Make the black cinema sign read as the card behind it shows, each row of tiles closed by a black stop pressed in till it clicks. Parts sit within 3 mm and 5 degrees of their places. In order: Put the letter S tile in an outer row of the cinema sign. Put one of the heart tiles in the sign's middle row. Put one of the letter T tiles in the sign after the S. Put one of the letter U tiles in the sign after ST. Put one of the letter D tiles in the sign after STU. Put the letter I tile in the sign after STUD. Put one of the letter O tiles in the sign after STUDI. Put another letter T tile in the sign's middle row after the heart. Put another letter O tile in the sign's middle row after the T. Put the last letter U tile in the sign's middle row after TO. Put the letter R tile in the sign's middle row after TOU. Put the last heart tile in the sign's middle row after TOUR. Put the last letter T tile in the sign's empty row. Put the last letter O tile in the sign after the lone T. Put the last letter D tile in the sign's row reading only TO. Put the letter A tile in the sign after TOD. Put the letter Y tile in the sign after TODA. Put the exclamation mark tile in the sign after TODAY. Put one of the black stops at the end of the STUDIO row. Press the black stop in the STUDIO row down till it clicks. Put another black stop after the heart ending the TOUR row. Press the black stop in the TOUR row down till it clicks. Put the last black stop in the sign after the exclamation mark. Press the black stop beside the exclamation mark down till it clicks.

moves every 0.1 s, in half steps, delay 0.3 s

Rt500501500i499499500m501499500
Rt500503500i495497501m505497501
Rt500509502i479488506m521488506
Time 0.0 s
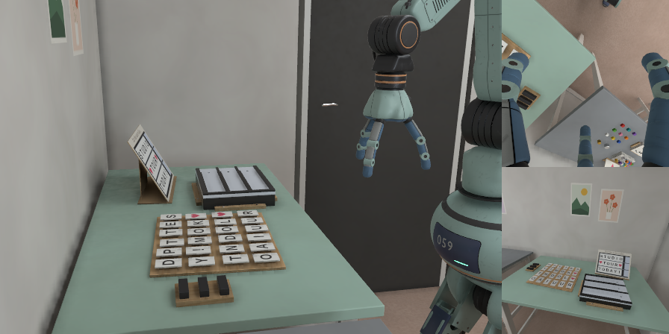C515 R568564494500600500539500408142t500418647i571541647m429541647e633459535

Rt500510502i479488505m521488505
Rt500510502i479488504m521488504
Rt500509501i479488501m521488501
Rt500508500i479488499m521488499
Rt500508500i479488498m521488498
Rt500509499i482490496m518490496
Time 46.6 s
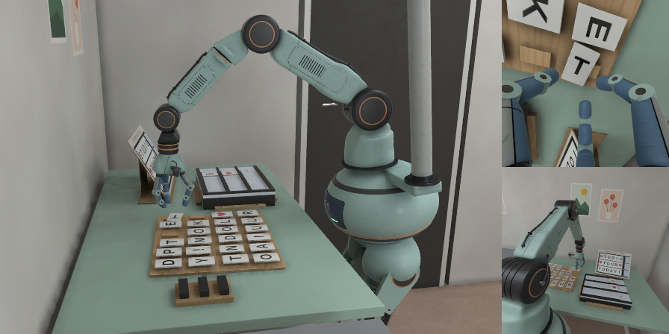C515 R440621596499600501400499509046t500455646i521512647m479512647e507500601

hold
hold
hold
R502512499500498500500
R502524499
R502526499500498500500
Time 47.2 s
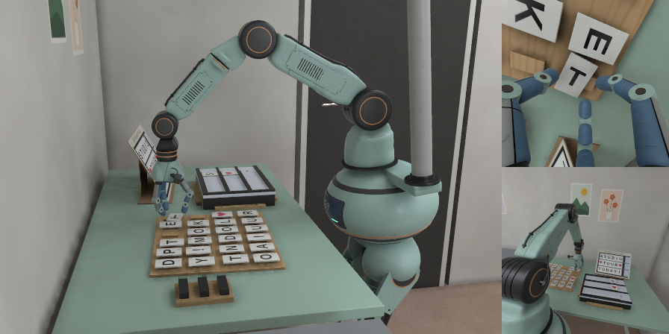C515 R440626593500600500400500504046t500455646i521512647m479512647e504503599

R499520498
R500512500
hold
hold
hold
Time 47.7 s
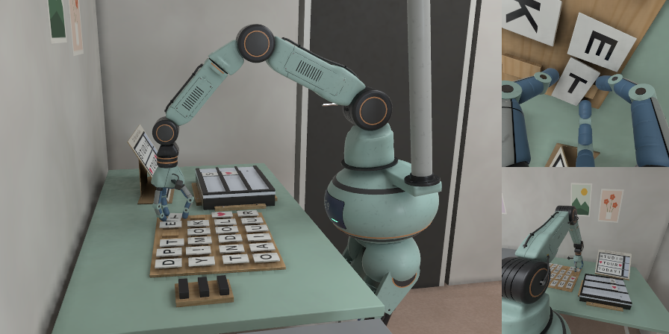C515 R440631593500600500400500502046t500455646i521512647m479512647e503506599

Rt500505500
hold
Rt500505500
Rt500505500
Ri501500500
Rt500505500
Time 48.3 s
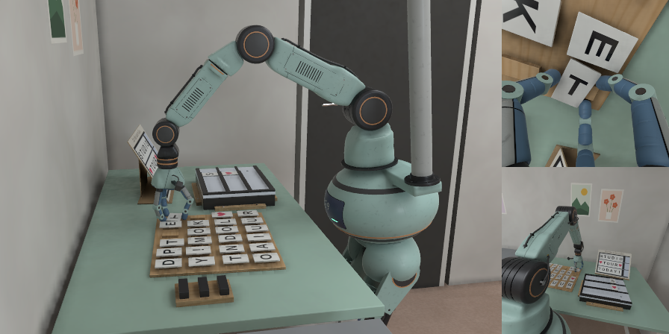C515 R440631593500600500400500503044t500458647i521512647m479512647e503506599

Rt500506500i501499500
Rt500506499i501498500m499498499
Rt500508499i501497500m499496499
Rt500508498i500496499
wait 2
R500482500
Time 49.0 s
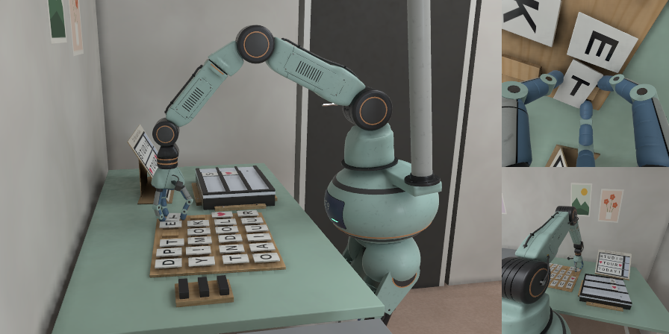C515 R440631593500600500400500503044t500461647i522514647m479514646e503506599

R500462500t500505499i500499500m500497500
R503436508t500507499
R504422521m500496500
R508430545499504498500t500508498i500498500
R512450563499508498500t500509498m501495500
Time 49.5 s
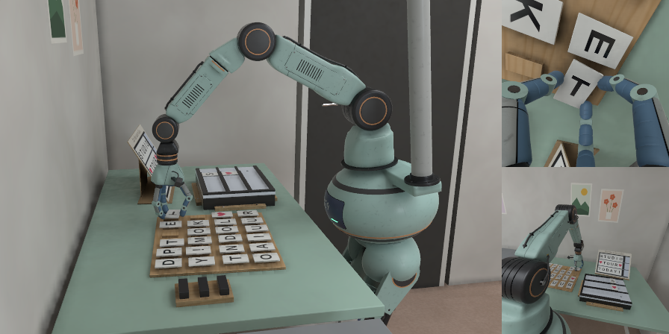C515 R440626593500600500400500502044t500462647i521514647m478514647e506501600

R511474557499518498500i500498500
R508490545498530497500
R509500554498536497500
R513500575498536497500
R515500590498536497500
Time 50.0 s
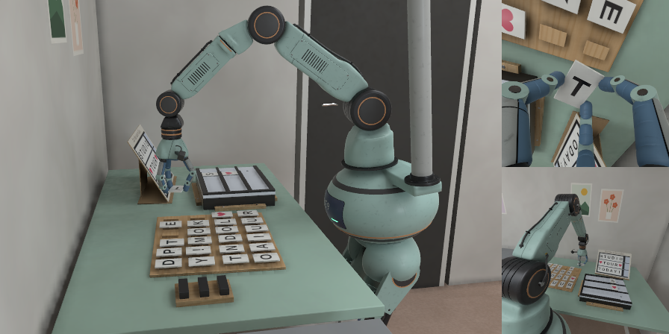C515 R443612606500600499401500513044t500463647i521516647m478514648e511493607

R515500597498536497500
R517500596500534496500
R518500598500536496500
R518500598498536497500
R516500599498536497500
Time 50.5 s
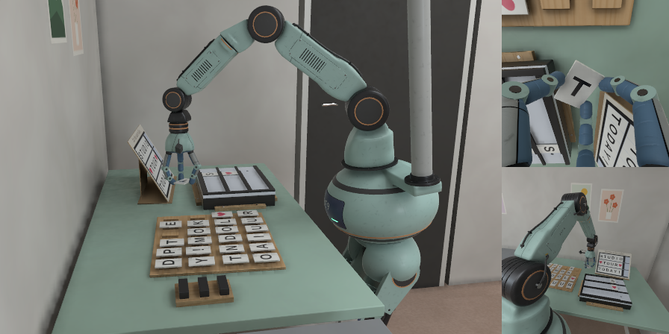C515 R446612628503600496411504545044t500463647i521516647m478514648e512493619

R516500599498534497500
R516500599501534497500
R518500598501536497500
R517500596498536497500
R517500596498536497500
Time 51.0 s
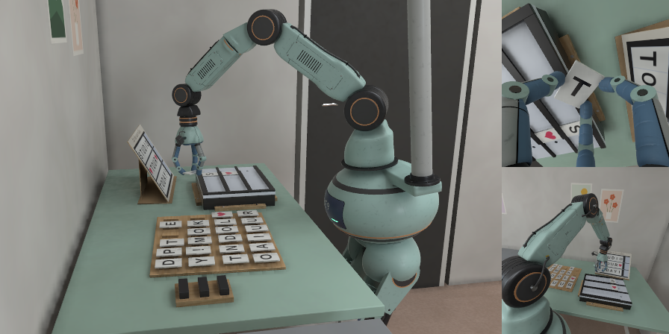C515 R451612654504600493431508572044t500463647i521516647m478514648e513496633

R516500599499536498500
R516500587499534498500
R513500572498534497500
R509500554500536496500
R507506543501532497500
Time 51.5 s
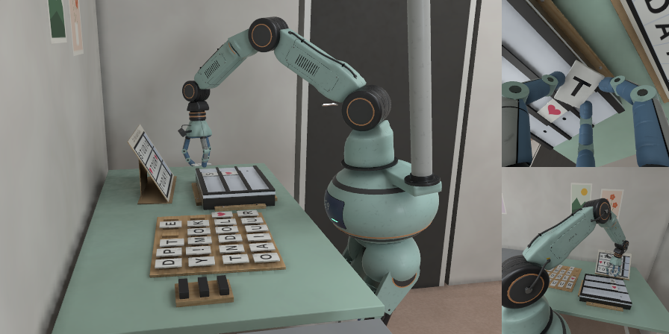C515 R456612681504599490459511590044t500463647i521516647m478514648e515502647

R510516556499520498500
R511528569
R509536551
R504538521
R499524503
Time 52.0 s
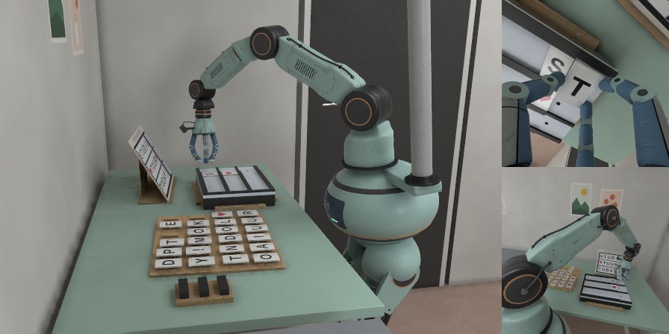C515 R458613694503599487483513598044t500463647i521516647m478514648e515507654

R499508498503500501500
hold
hold
R497504499500496500500
R496508500499492503500
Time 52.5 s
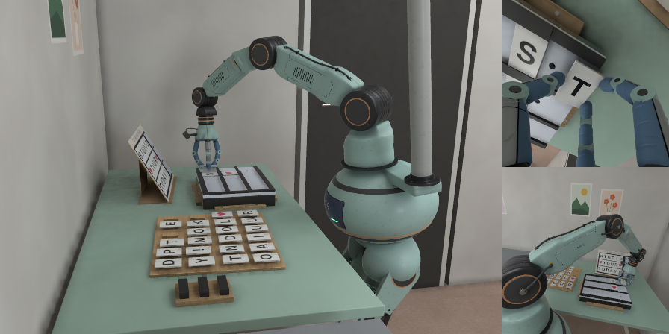C515 R460620701503599488483513598044t500463647i521516647m478514648e515514659

R497510499
R500512500500498500500
hold
hold
hold
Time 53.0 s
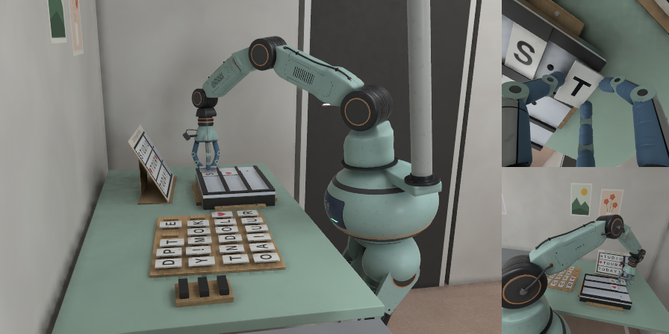C515 R459621701503599488480513597044t500463647i521516647m478514648e514515659

hold
Rt500493501i500495501m499499500
Rt500492501m499499499
Rt500492501i500496500
Rt500494500
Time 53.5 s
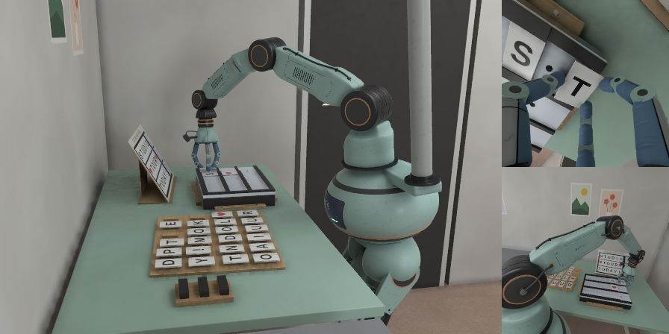C515 R459622701503599488479513597044t500462647i521515647m478514648e514515659

Rt500496499
Rt500497499
hold
hold
hold
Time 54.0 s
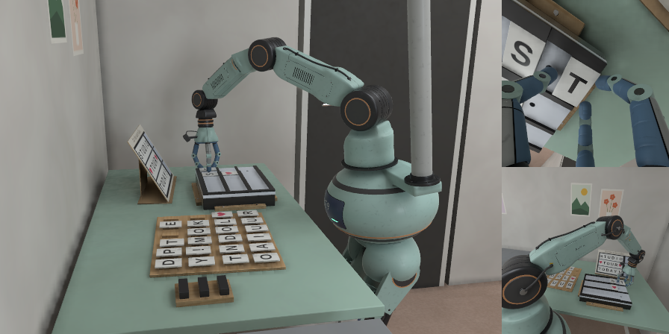C515 R459622701503599488479513597050t500451647i521511647m477513647e514515659

R501492502500502500500
R503486501500504500500
R504488488500504500500
R507496474
R507500460
R510502449i500499500
R510500446
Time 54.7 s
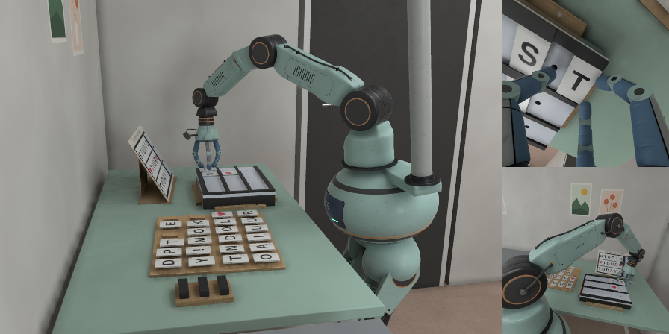C515 R460620699503599488482513597050t500451647i521511647m477513647e515513658

R509500451
R508500461
R505500471
R502500484m499500500
hold
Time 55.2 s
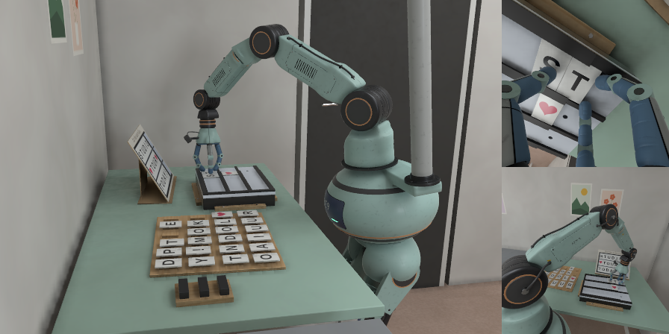C515 R462620686503599488482512598050t500451647i521511647m477513647e515504650

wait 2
Ri498498500m502499501
Ri497499500
Ri496499500
Ri497500499m503499500
Rm503499500
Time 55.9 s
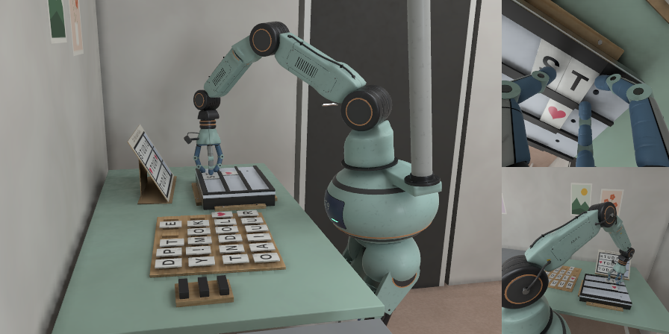C515 R463620684503599488482513597048t500451647i520510647m477513648e515503650

Rm503500500
Rm502500500
Rm502500500
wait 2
R501482497m501500500
R503464491
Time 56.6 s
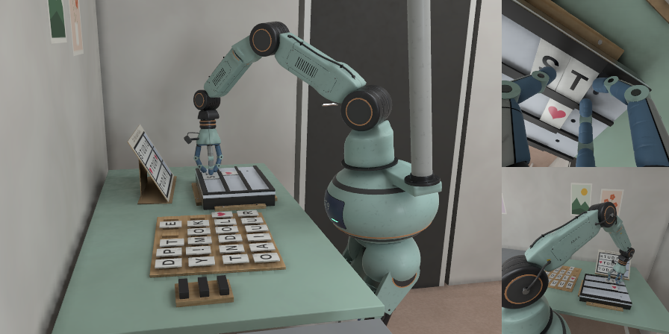C515 R463620684503599488482513597044t500451647i517510646m481512648e515503650

R517460463
R529466431
R538478408503502501500
R542492399506502501500
R542498396504502500500
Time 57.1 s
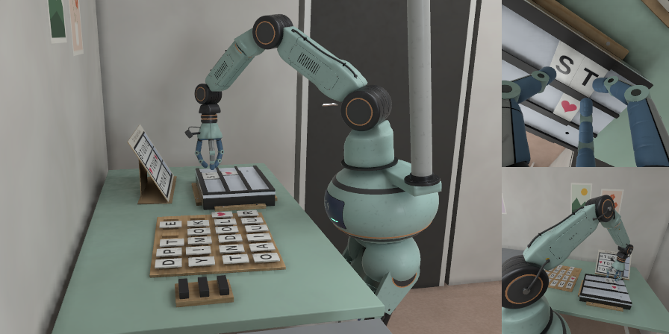C515 R465614678503599488482513597043t500451647i517510646m482512648e518498647

R542500399504502500500
R542500399
R544500398503502501500
R542500399
R542500396502502499500
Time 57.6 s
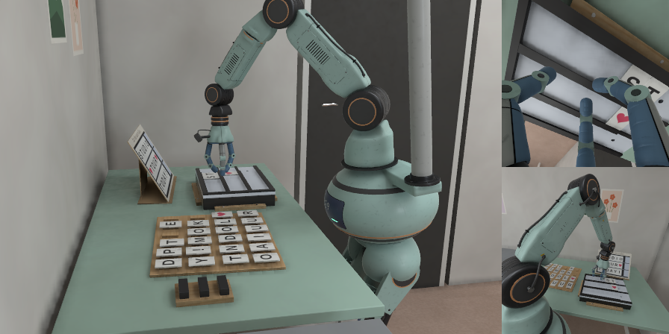C515 R476612651501600493483507598043t500451647i517510646m483512648e524483631

R541500397503502501500
R542500399503500501500
R542500399503500501500
R542502399503502501500
R542506399503502501500
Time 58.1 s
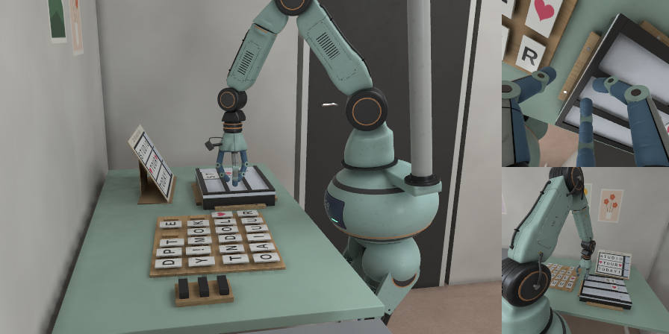C515 R489612621500600497484503599043t500451647i517510646m483512648e532474613

R540514403503502501500
R533538419502502499500
R524560442
R512562471
R503548491
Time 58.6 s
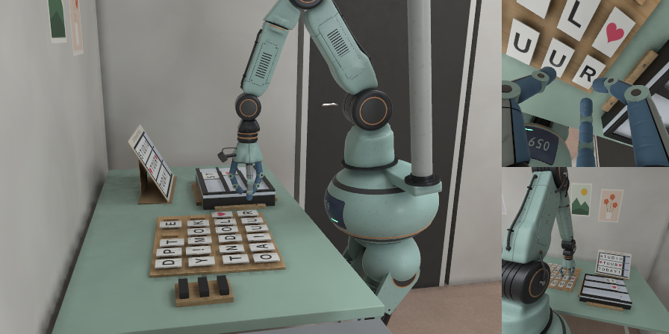C515 R499616595500600501486499599043t500451647i517510646m483512648e534473600

R499526498
R500508500
hold
hold
R500510500
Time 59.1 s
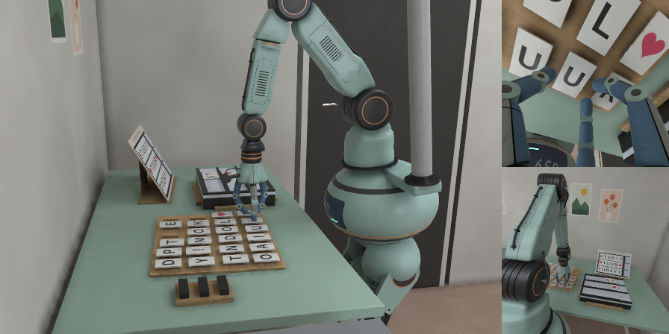C515 R501626591500600500486500599043t500451647i517510646m483512648e526479596

R500520500501500502500
R499522498
R500518500
R500510500
hold
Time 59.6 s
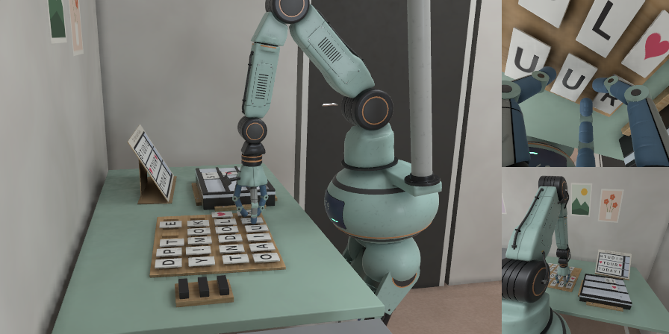C515 R501629591500600500486500599043t500451647i517510646m483512648e524481596

hold
Rt500507500
hold
Rt500507500
Rt500506499
Rt500508499
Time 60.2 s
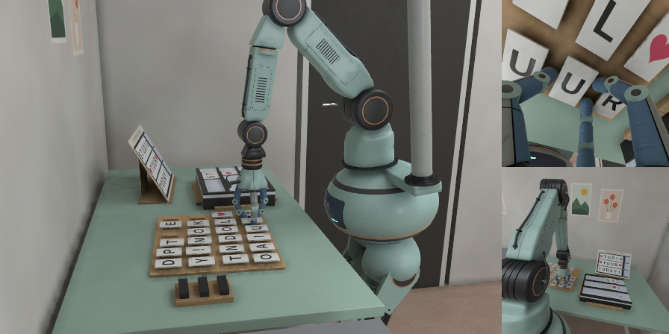C515 R501630591499600500486499599041t500455647i517510646m483512648e522483595

Rt500508499i500498501m501499500
Rt500508498i500496500
hold
Ri498495499
Ri498494498
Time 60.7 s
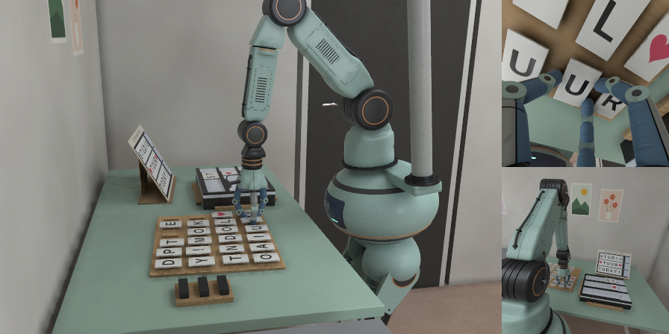C515 R501630591499600500486499599039t500460647i517512647m483513648e522482595

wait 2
R500484500
R499462503
R498436511
R492422524
R482432552499500498500
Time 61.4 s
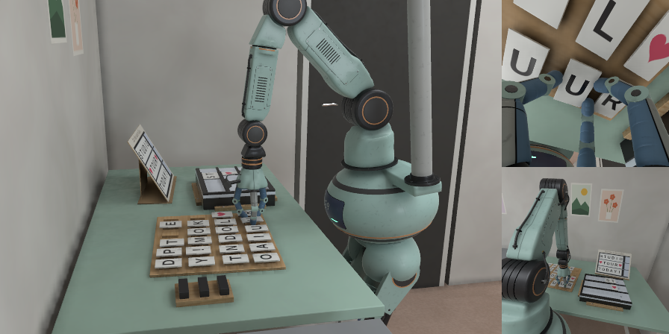C515 R501628591499600500486499599038t500460646i517511647m483514648e526479596

R470454579497500499500
R462476596496500498500
R461492602496500498500
R461500602
R463502600499502498500
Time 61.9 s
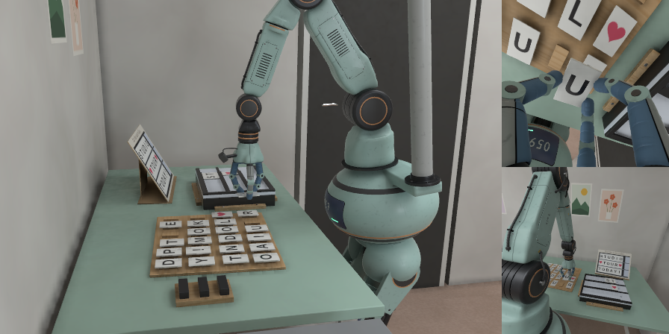C515 R496612605499600498486501599038t500460646i517511647m483514648e536471606

R464500602497502499500
R462500603
R461500602500500500500
R461500602499500498500
R461500602497500499500
